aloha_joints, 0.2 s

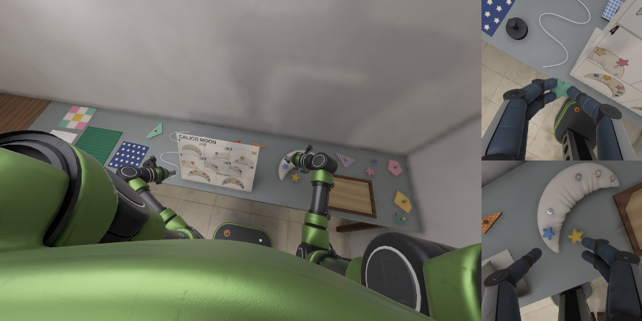R joints 4 -5 104 37 -75 97, 509 -197 166, 27 -7 -96, -34 -94 -2, 61, tips 0 -40 145, 12 38 147, -12 38 146. L joints 59 -15 113 45 -104 56, 328 436 172, 32 15 -93, 42 -91 0, 14, tips 0 16 145, 12 -15 146, -12 -15 146. Torso joints 761. Base. Head 11 64. Camera 92 12 985, 43 8 -90, 19 -98 0
[1.037, -0.257, 1.970, 0.782, -1.814, 0.985, 0.11, 0.000, 0.016, 0.145, 0.012, -0.015, 0.146, -0.012, -0.015, 0.146, 0.078, -0.096, 1.818, 0.647, -1.304, 1.696, 0.48, 0.000, -0.040, 0.145, 0.012, 0.038, 0.147, -0.012, 0.038, 0.146, 0.761, 0.000, 0.000, 0.000, 0.193, 1.119]

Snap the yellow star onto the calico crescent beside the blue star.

[1.036, -0.257, 1.969, 0.782, -1.813, 0.986, 0.00, 0.000, 0.002, 0.140, 0.012, -0.004, 0.142, -0.012, -0.005, 0.143, 0.123, -0.170, 1.956, 0.701, -1.451, 1.523, 0.49, 0.000, -0.040, 0.145, 0.012, 0.039, 0.147, -0.012, 0.039, 0.146, 0.761, 0.000, 0.000, 0.000, 0.193, 1.119]
